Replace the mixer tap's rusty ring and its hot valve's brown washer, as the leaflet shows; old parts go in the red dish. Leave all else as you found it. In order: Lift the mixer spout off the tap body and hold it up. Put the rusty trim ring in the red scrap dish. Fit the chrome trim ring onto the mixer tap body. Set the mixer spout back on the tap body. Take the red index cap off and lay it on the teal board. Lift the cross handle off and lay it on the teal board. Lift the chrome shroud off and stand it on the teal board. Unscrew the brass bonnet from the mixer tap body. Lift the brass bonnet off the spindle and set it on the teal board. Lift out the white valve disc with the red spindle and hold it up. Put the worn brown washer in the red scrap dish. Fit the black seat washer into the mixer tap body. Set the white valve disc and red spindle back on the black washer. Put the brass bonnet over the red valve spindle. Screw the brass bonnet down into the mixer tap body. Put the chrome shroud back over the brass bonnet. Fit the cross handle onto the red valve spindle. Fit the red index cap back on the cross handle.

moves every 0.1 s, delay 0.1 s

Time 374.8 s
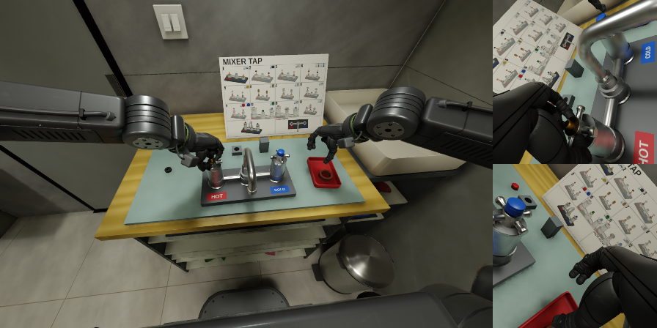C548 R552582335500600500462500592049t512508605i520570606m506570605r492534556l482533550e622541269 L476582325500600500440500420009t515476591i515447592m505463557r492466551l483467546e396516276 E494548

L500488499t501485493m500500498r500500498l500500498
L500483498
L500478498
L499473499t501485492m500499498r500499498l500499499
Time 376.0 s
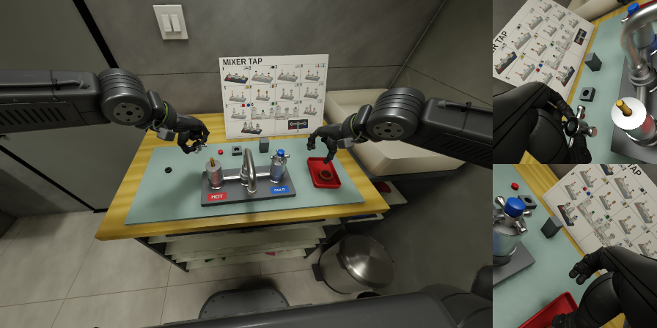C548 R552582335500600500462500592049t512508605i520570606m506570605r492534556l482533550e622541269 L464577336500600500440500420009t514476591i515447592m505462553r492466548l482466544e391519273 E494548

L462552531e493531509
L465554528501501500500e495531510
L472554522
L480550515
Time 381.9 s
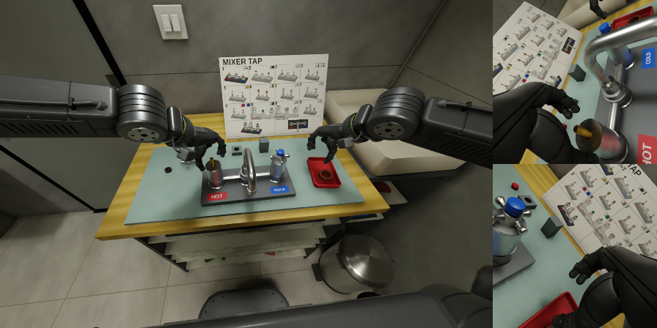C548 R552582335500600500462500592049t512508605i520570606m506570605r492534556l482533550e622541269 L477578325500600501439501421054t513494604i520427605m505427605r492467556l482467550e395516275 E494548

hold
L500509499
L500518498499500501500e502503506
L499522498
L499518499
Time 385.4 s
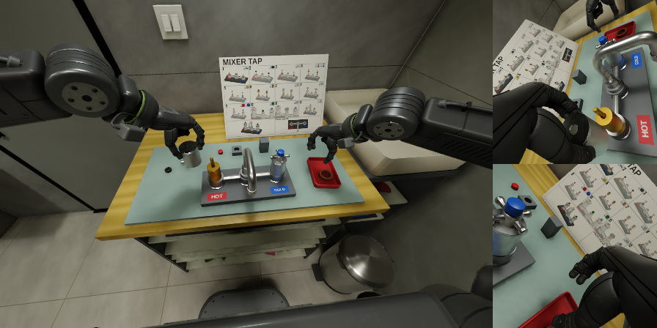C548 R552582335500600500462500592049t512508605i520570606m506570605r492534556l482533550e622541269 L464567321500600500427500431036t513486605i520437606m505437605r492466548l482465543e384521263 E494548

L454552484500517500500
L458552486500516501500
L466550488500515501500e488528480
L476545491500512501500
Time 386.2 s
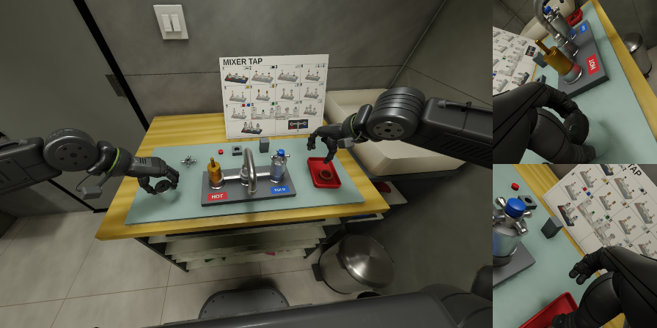C548 R552582335500600500462500592049t512508605i520570606m506570605r492534556l482533550e622541269 L443595314500600500411500455036t513486605i520437606m505437605r491465547l482465543e373542250 E494548

hold
hold
Lt500488498i500506499m500506499r500499500
Lt500496500i500502500m500502500
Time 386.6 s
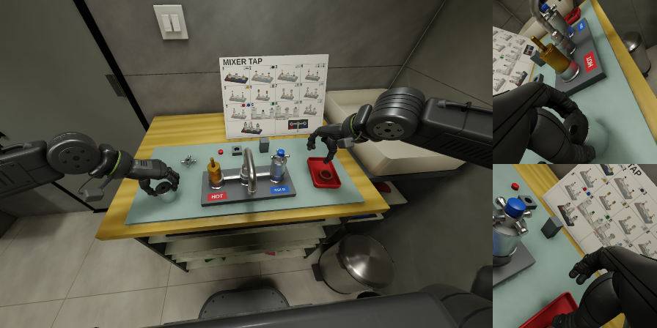C548 R552582335500600500462500592049t512508605i520570606m506570605r492534556l482533550e622541269 L442596314500600500411500455036t513486605i520437606m505437605r491465547l482465543e373542250 E494548

L500500499500499500500t500501500i500499500m500499500r500501500
L500498499t500501500i500498500r500501500
L500492499t500502500i500498500m500498500
L501483500500501500500t500502500i500497500m500498500
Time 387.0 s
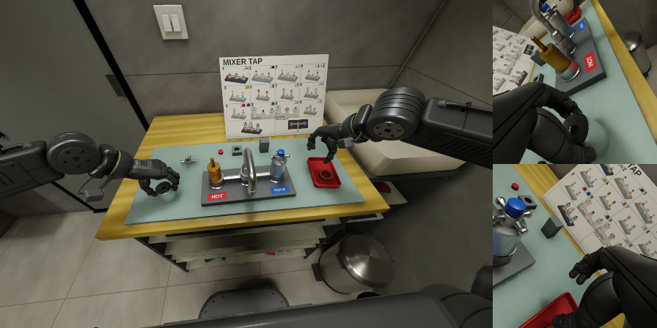C548 R552582335500600500462500592049t512508605i520570606m506570605r492534556l482533550e622541269 L442596314500600500411500454039t513488605i520436606m505436606r491465547l482465543e373542250 E494548

L505472501500506500500t500505500i500494500m500494500r500500501l500501501
L510464502500511500500t500502500i500497500m500497500r500500503
L519461505500517500500i500498500l500502504
L527460508500521500500t500499500r500501505l500501503e516477532
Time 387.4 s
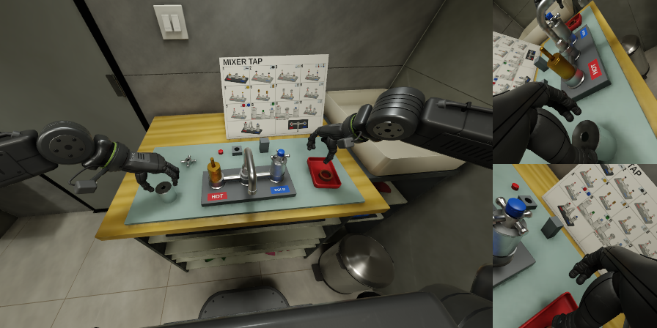C548 R552582335500600500462500592049t512508605i520570606m506570605r492534556l482533550e622541269 L444589315500600500409500458048t513491605i520431606m505431606r492466548l481465543e373540251 E494548

L535463510500523500500e521475539
L539466510500524500500r500500503l501501503e526476543
L542470511500524499500r500499503e529479544
L544474512500524499500r500500502
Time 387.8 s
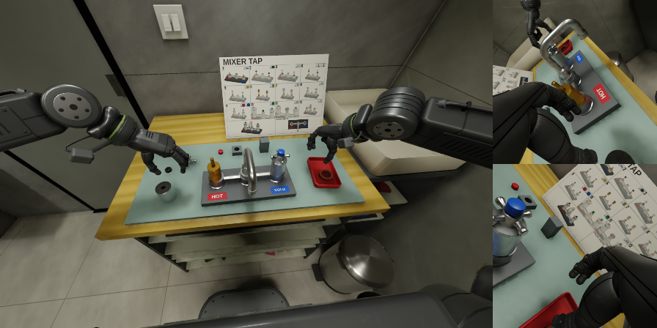C548 R552582335500600500462500592049t512508605i520570606m506570605r492534556l482533550e622541269 L453577318499600500402499481047t513491605i520431606m505431606r492466553l482467547e379532262 E494548

L546481512500524499500r500500502l500500502
L546490512500524499500
L542504511500523499500
L534516509500521499500e532505535
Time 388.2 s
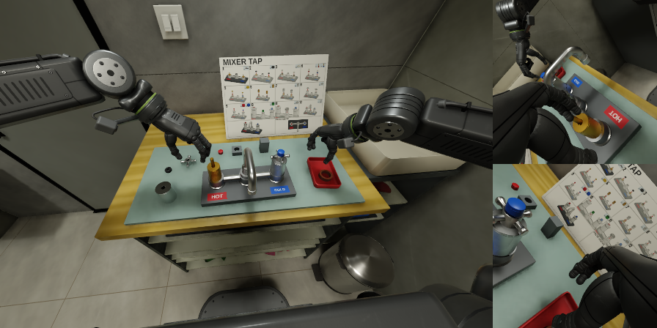C548 R552582335500600500462500592049t512508605i520570606m506570605r492534556l482533550e622541269 L467570322500600500400500509046t513490605i520431606m505431606r492466555l482467549e390528277 E494548

L522523506500517500500e524509526
L512523502501514500500
L505517500
hold
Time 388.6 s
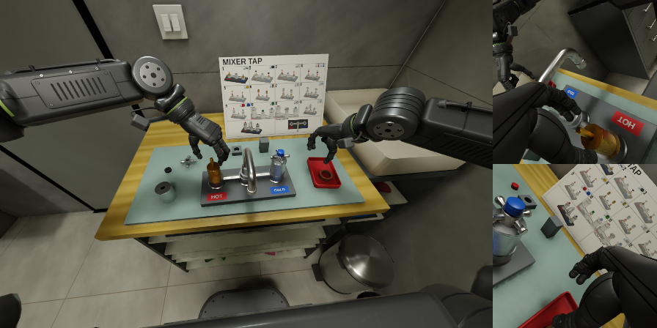C548 R552582335500600500462500592049t512508605i520570606m506570605r492534556l482533550e622541268 L476576324500600499404500529046t513490605i520431606m505431606r492466555l482467550e399530286 E494548

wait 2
L499500499500500500500
hold
L499504499
L499512498
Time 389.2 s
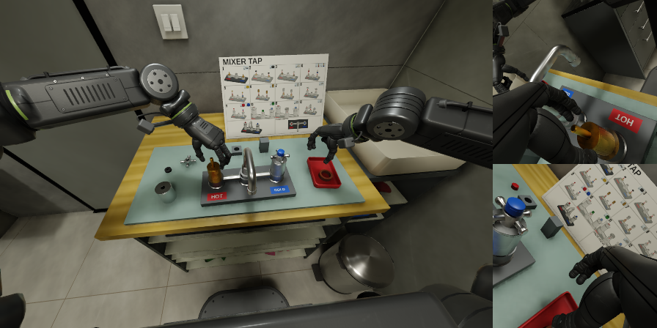C548 R552582335500600500462500592049t512508605i520570606m506570605r492534556l482533550e622541268 L477578324500600500406500533046t513490605i520431606m505431606r492466555l482467550e400531287 E494548

L499518498
L499519498
L500514499
hold
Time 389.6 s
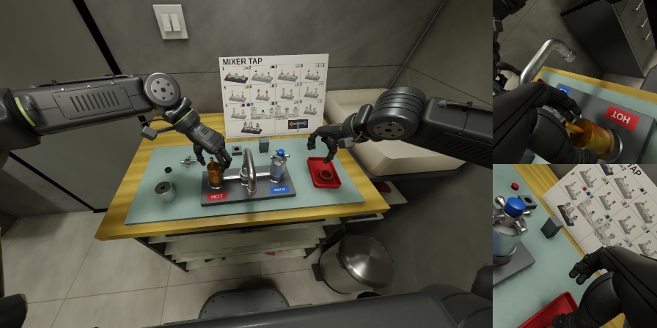C548 R552582335500600500462500592049t512508605i520570606m506570605r492534556l482533550e622541268 L477583324500600500406500533046t513490605i520431606m505431606r492466555l482467550e399534288 E494548

hold
L499501498
Lt500495500i500505500m500505500
hold
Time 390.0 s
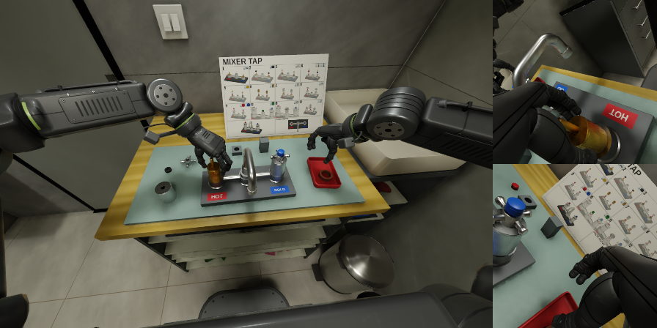C548 R552582335500600500462500592049t512508605i520570606m506570605r492534556l482533550e622541268 L477585324500600500406500533046t513490605i520431606m505431606r492466555l482467550e399535288 E494548

Lm500506500
Lt500496500i500506500m500506500
Lt500495500i500507500m500506500
Li500507500m500506500
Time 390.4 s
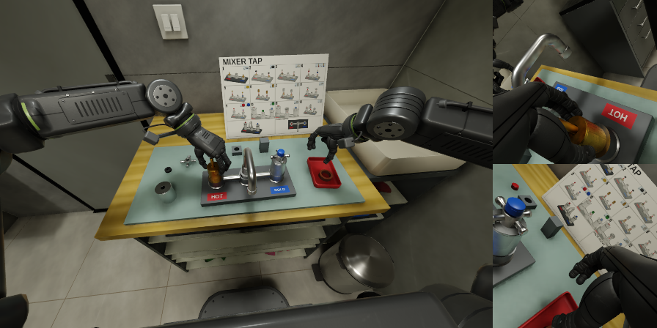C548 R552582335500600500462500592049t512508605i520570606m506570605r492534556l482533550e622541268 L477585324500600500406500533036t513486605i520437606m505438606r492466555l482467550e399535288 E494548

Lt500498500i500507500m500501500
Lt500494499i499505499m500504499
Lt501481495i499510497m500510496r500500498l500500499
Lt503470490i498515495m500515494l501500498
L499499499500499500500t503467487i498517494m499516493r500500497
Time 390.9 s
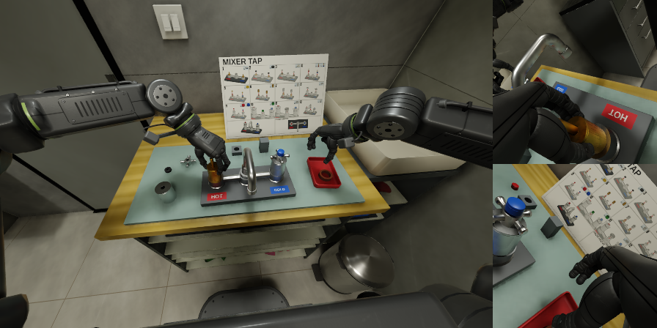C548 R552582335500600500462500592049t512508605i520570606m506570605r492534556l482533550e622541268 L477585324500600500406500533028t513483605i520443606m505441606r492466555l482467549e399535288 E494548

L500499499500496500500t503467487i497518494m499518493l501499498
L500499499500484500500r500500498l501500498e493492492
L500499500500465500500r500500498
L499499500500449500500r500500498l500500498e485471475
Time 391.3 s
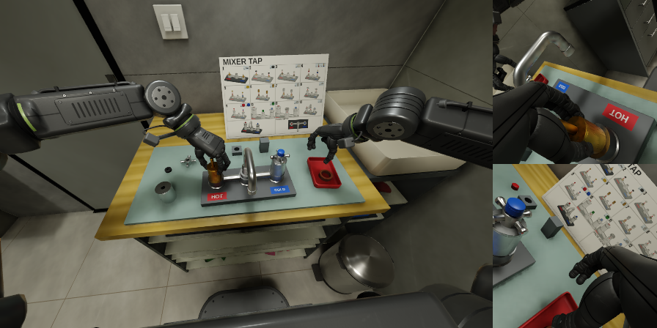C548 R552582335500600500462500592049t512508605i520570606m506570605r492534556l482533550e622541268 L477585324499600500403500524026t512482604i520443606m505442606r492466552l483467547e398534287 E494548

L499499501501439500500
L499499502501437499500t511467487m499519491r500500498l500500498
L499499502501440499500e520433477
L499499501501444499500e526442484
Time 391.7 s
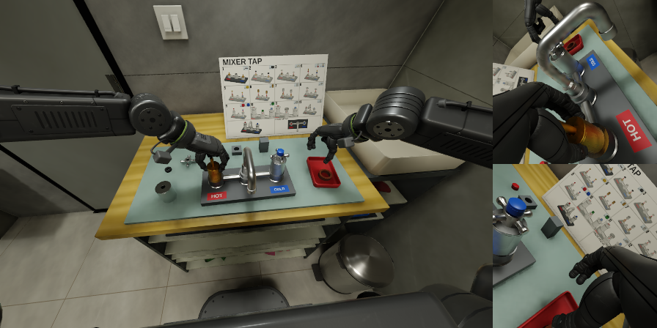C548 R552582336500600500462500592049t512508605i520570606m506570605r492534556l482533550e621541269 L477585325498600500408498462026t508481604i521444605m505441606r492466550l482467545e395523280 E494548

L499499499500444499500t508467487m500518493r500499498l500499499e519468495
L499499498500441499500e515491506
L499499499501438499500
L499499499502437499500
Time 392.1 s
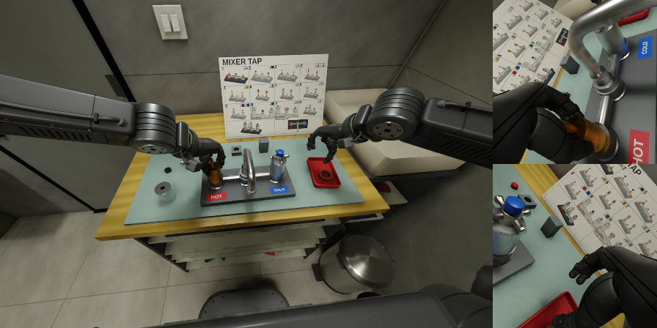C548 R552582335500600500462500592049t512508605i520570606m506570605r492534556l482533550e621541268 L477585324499600498448498415026t514481604i520443606m504442605r492465548l482466544e401510276 E494548

L500499499502450500500t503468487i497519493r500499499l500499499
L500499498502467500500t501474491i498516495m500514495
L500499498501483500500t500489498i499506499m500505498l500499500
L499499498500492500500t501500500i501499500m500499500r500501501l500501501
